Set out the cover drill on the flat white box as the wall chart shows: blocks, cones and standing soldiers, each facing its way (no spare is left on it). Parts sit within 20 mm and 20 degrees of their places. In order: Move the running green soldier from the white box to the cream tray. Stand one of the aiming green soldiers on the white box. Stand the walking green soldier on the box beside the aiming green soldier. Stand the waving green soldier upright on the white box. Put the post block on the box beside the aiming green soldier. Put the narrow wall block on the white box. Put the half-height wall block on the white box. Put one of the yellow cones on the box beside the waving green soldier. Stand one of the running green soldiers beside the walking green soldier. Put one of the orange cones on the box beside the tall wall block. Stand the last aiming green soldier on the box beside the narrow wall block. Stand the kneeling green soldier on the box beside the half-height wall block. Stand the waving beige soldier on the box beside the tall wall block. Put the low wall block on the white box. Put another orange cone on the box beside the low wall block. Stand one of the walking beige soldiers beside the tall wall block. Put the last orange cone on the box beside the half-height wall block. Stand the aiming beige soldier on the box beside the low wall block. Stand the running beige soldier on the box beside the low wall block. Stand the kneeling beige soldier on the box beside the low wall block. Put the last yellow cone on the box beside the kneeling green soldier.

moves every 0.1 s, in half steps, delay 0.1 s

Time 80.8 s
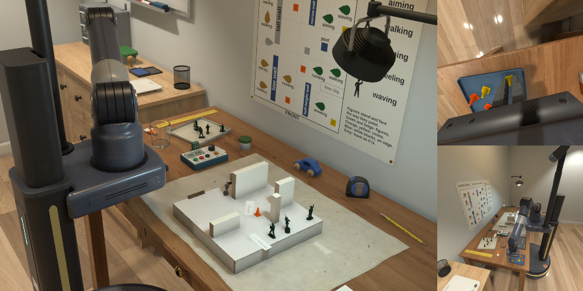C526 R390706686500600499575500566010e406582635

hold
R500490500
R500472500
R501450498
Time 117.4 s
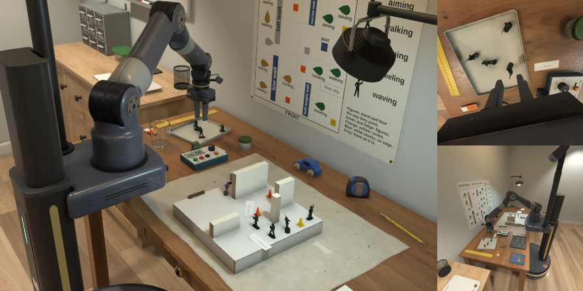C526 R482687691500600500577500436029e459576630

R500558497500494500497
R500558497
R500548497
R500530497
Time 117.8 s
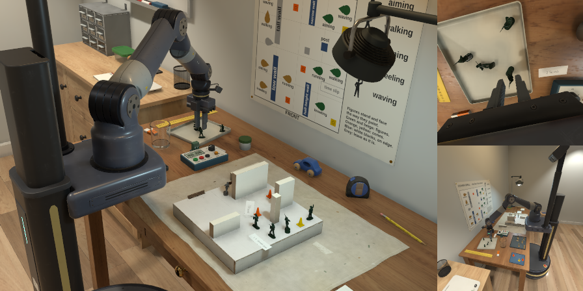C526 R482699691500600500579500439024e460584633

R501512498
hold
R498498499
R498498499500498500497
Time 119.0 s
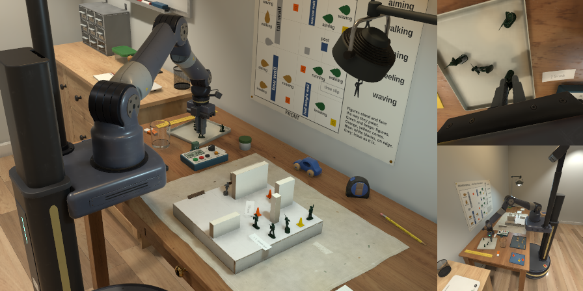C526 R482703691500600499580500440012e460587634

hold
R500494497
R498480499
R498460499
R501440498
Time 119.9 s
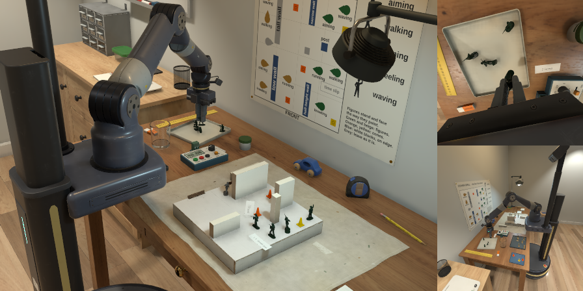C526 R482688691500600500580500440012e459577630

hold
R500498497
hold
R500494497
R500474497
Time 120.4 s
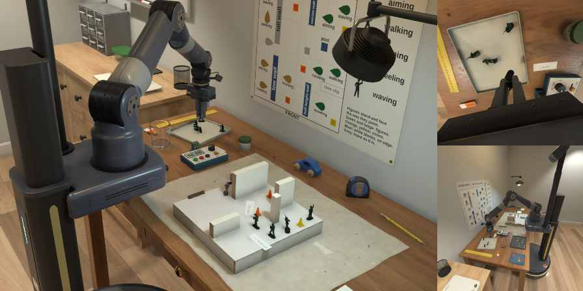C526 R482685691500600499580500440012e459575629

R500452497
R500428500
R503418492500502500500
R519430462501514498500
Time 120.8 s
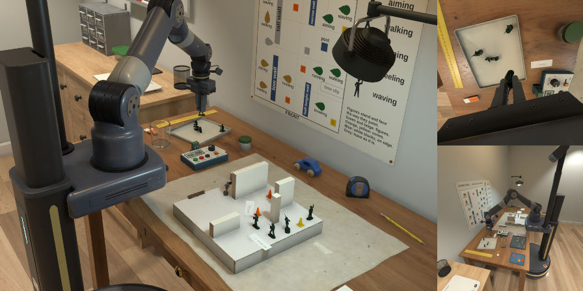C526 R482676691500600499580500440012e458570627

R536454425500526500500
R548476399500534500500
R552490389500536500500
R555496386500538500500
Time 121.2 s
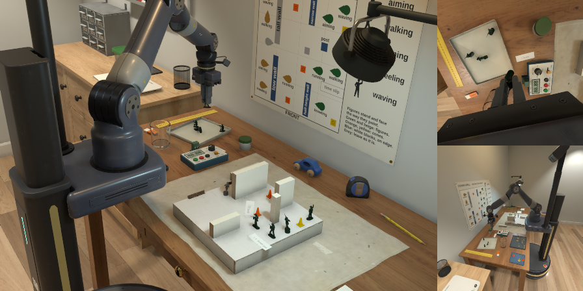C526 R489666677500600500569500427012e460558616

R555498382500540500500
R555498382500540500500
R554498383500540500500
R554498383498538499500
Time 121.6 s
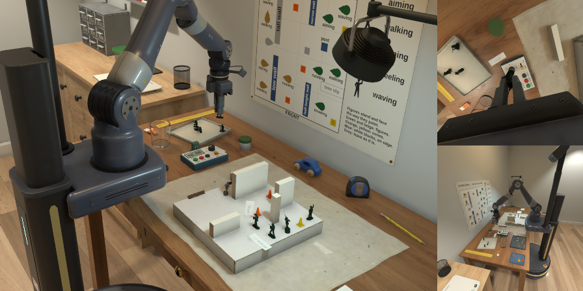C526 R501665653500600501544500410012e465549603

R555498386498538499500
R556498385500540500500
R554498383500540500500
R554498383498540499500
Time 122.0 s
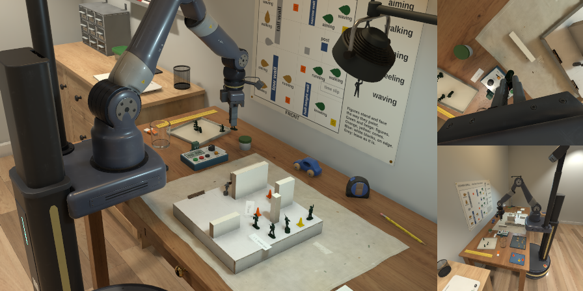C526 R514665628500600501516501401012e471545590

R556498385497538500500
R555500386499538502500
R555500386500540500500
R555500386498540499500
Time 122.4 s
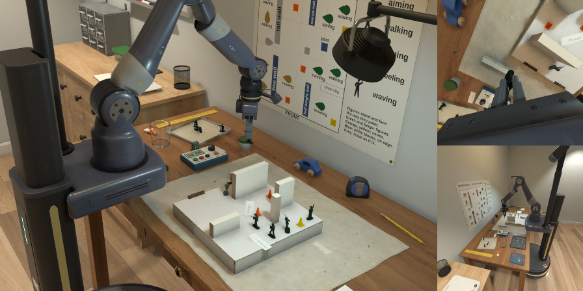C526 R526665603499600500486500401012e477543577

R555500386498538499500
R556500385498538499500
R556498385498540499500
R556498387498538499500
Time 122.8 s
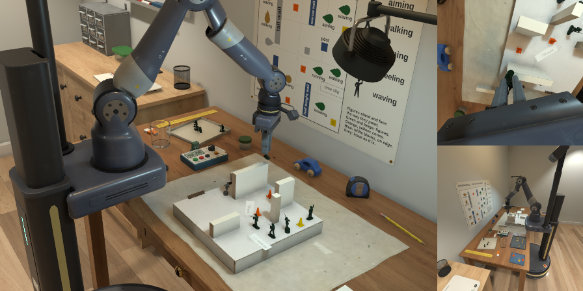C526 R538665577500600501457500410012e483544565

R555500386498538499500
R553506392498538499500
R548516401500534500500
R532540437500522500500
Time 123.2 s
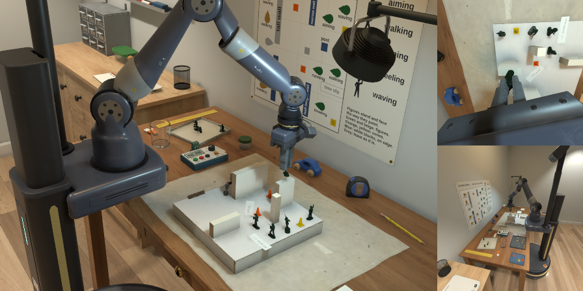C526 R550666553500600500433500426012e490549553

R512562474
R501572496
R499570502498500499500
R499568502
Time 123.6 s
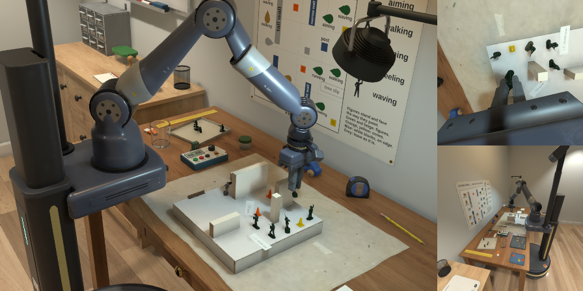C526 R555676544499600501426500433012e498557548

R499558502
R497542500
R497524500
hold
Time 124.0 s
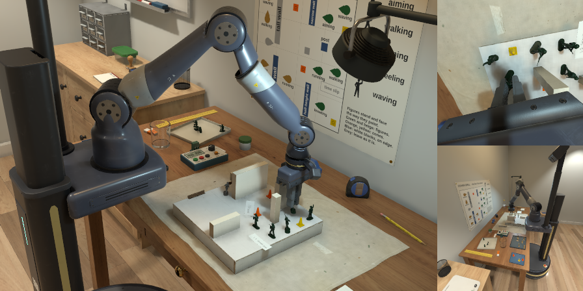C526 R555690544500600500426500433012e504565548

R500502500500500500511
hold
hold
R497498500
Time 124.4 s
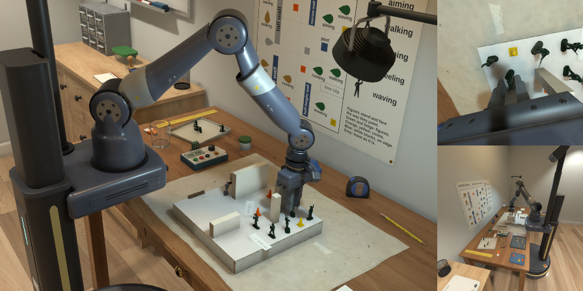C526 R555692544500600500426500433023e505566548

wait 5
R497500500
hold
hold
R499498502
hold
hold
hold
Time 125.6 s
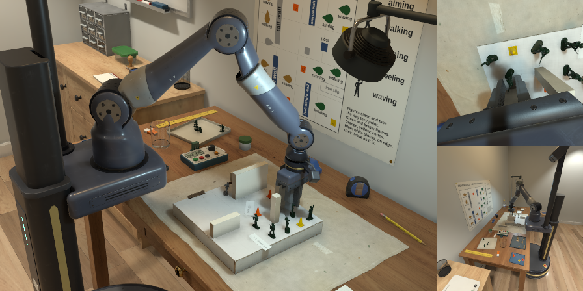C526 R555692545500600500426500433023e504566548

R498496499
R498476499
R497452500
R498428503500498500500
R494414511500494500500
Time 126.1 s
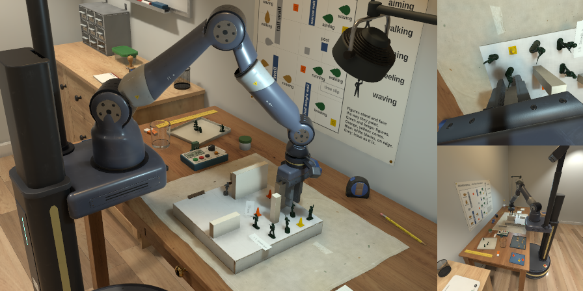C526 R555687545500600500426500433023e502563548

R485412531500480500500
R474422555500466500500
R462448581500452500500
R454474603500438500500
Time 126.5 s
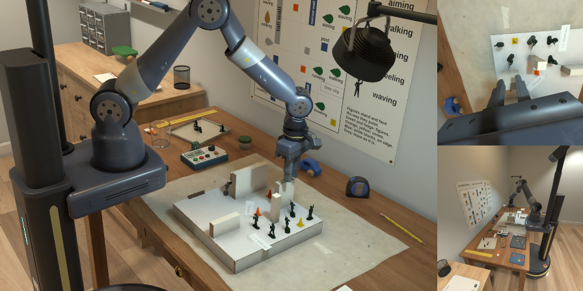C526 R552669552500600500436500423023e492551553

R449490612502432501500
R448496613502430501500
R447500615500430500500
R447500615500430500500
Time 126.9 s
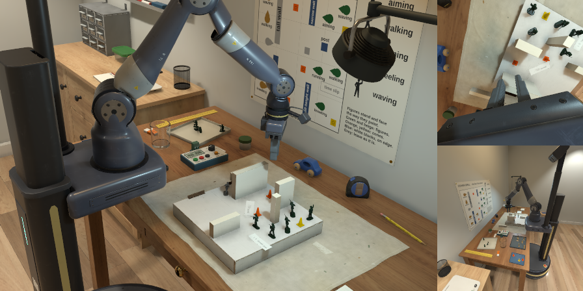C526 R541665575500600500481500402023e484545564

R447500615502430501500
R448498613502430501503
R447498615502428501500
R448500613502430501500
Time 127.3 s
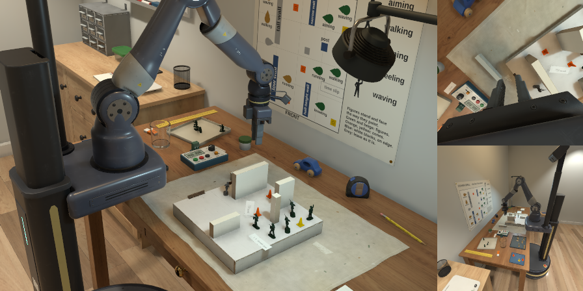C526 R531665598500600500527500404024e478544577

R447500615502430501500
R447500615500430500500
R447500618500428500500
R449500616502430501500
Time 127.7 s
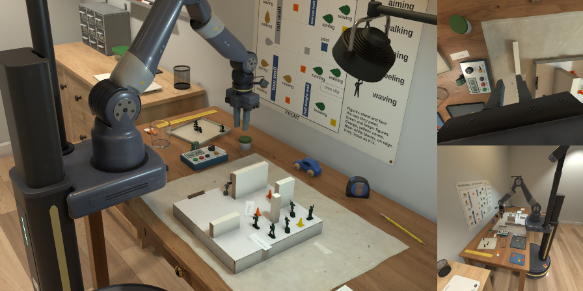C526 R518665626501600500577499437026e473545590

R448498613502430501500
R448500613502430501500
R449500616502430501500
R449500616502430501500
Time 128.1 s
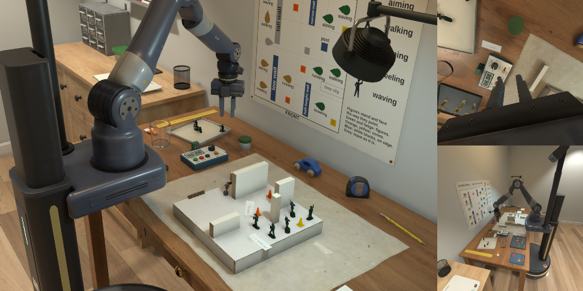C526 R506665652500600500599499485026e468550602

R448498613500430500500
R449498612500430500503
R449500612502430501500
R448500613502430501500
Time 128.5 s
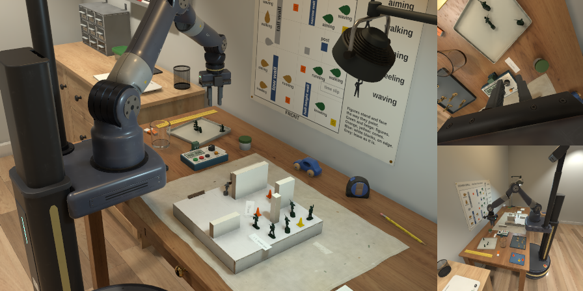C526 R496665674501600499595500532026e462559616

R447500615502430501500
R449502609502434501500
R455518598500438500500
R460536587500446500500
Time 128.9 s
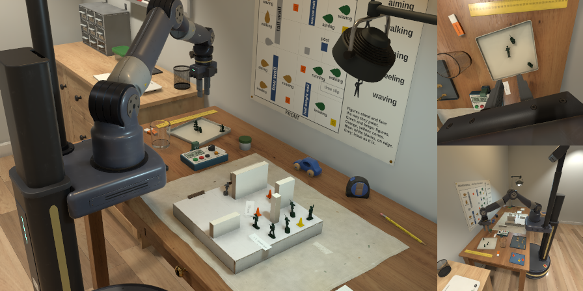C526 R484666700500600500565500576029e457574629

R472554561502462501500
R484566535503476500500
R492568517503488500500
R498564506
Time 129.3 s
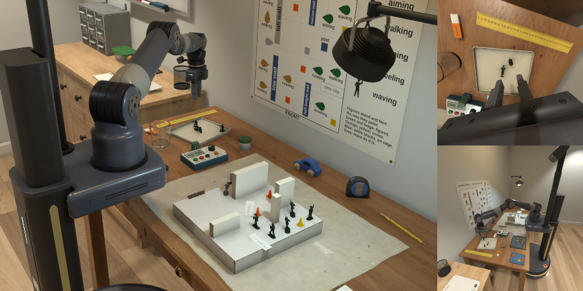C526 R476677717500600499533501594029e454595639

R500552500
R501536498
R500518497
hold
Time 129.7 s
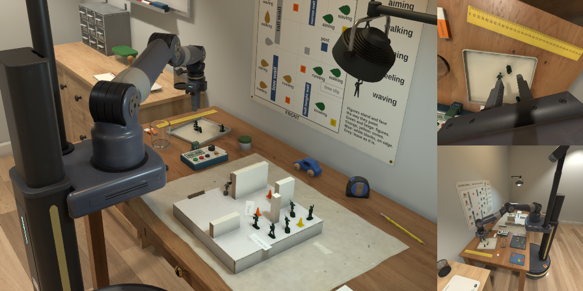C526 R476688718500600500531500595029e454604641

hold
hold
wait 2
R501496496
hold
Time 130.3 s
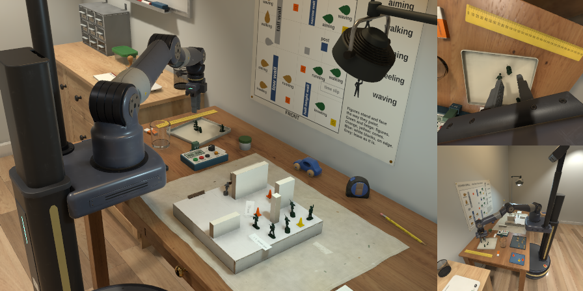C526 R476690718500600500532500595029e454604641

hold
hold
R501520496500502500497
R501542496500504500500
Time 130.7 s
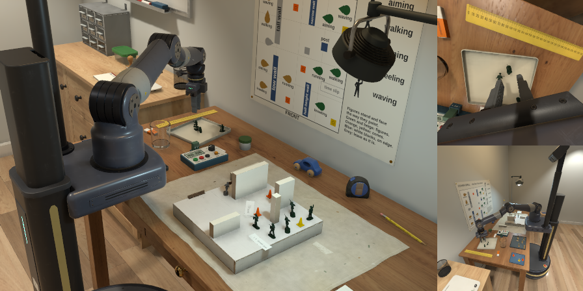C526 R476689718500600500532500595029e454603641

R499554494500504500497
R498554496
R500544497
R498528499
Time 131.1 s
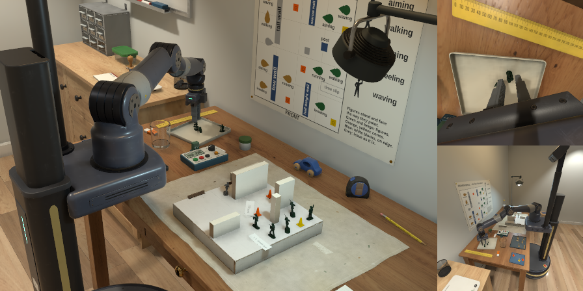C526 R476702717500600499534500594023e455611641

R500512497
hold
hold
R500496497500502500497
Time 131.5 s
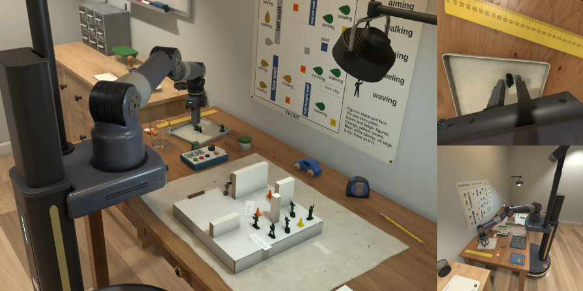C526 R476704717500600500534500594023e455615642

R500496497500502500496
hold
R500498497500500500497
hold
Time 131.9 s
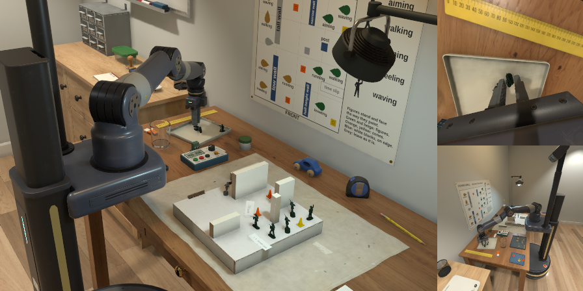C526 R476704717500600500535500594016e455615642

R498498499500500500497
hold
R500498497
R500494497
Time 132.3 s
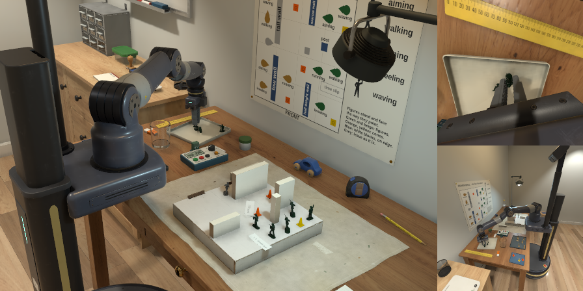C526 R476704717500600499535501594014e454615642

R501478498
R501460498
R500440497
R500428497
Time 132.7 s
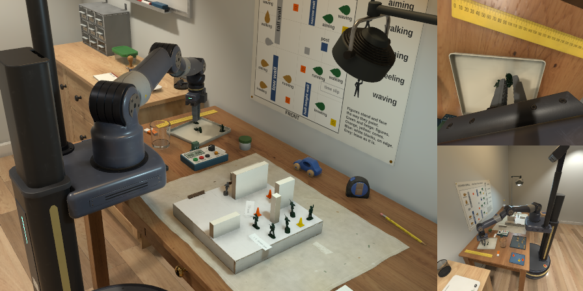C526 R476700717500600499535500594014e455612641

R500436497
R500454497
R500476497
hold
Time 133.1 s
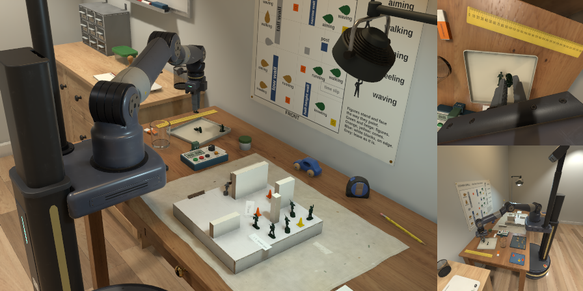C526 R476687717500600500535500594014e454602640

hold
R501478496
R502458491
R505436474
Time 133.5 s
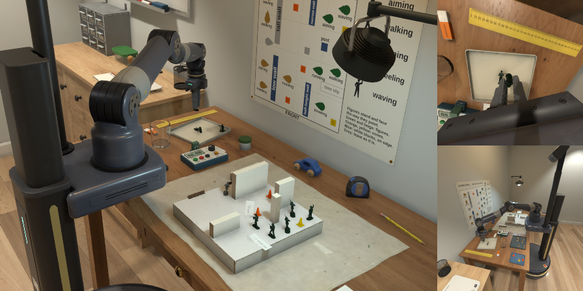C526 R476685717500600499534501594014e454600640

R507430450500504500500
R513440422502506501500
R517462396500508500500
R521482381500510500500
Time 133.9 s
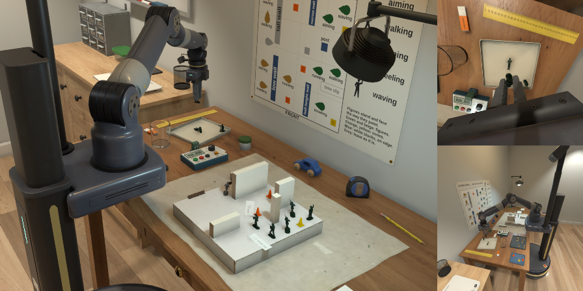C526 R478672704500600500537500593014e455580633

R520494375500510500500
R520498375499508502500
R520496373497508500500
R520498375497510500500
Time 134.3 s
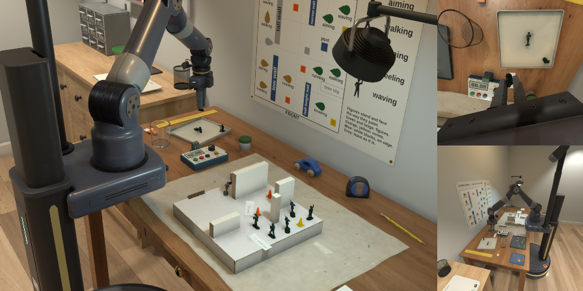C526 R483670678500600501544500590014e457560619

R520498375500510500500
R521498374500510500500
R520498375497510500500
R522498377497510500500
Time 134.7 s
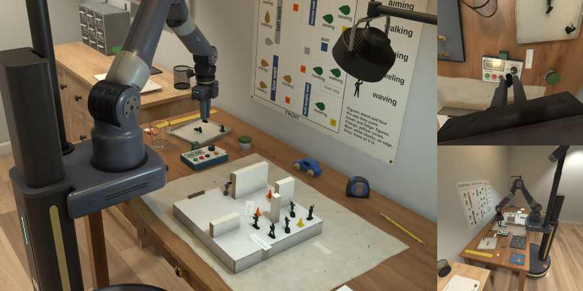C526 R488670651500600501551499586014e460548606

R522498377500510500500
R520498375500510500500
R520498375498510499500
R522498377498508499500
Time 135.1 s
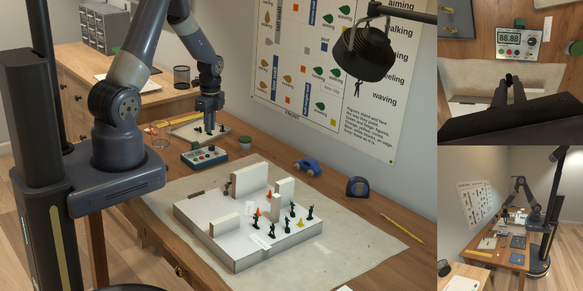C526 R492670628500600501557500582014e462541592

R522498377499508502500
R522498377499510502500
R522500377498510499500
R522500377498510499500
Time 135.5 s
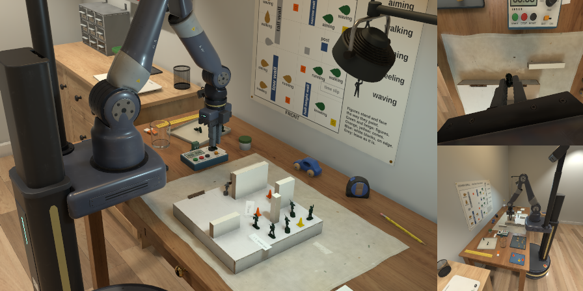C526 R497670601499600501562500578014e465537578

R523498378498510499500
R525500376497510500500
R523500378497510500500
R522500377500510500500
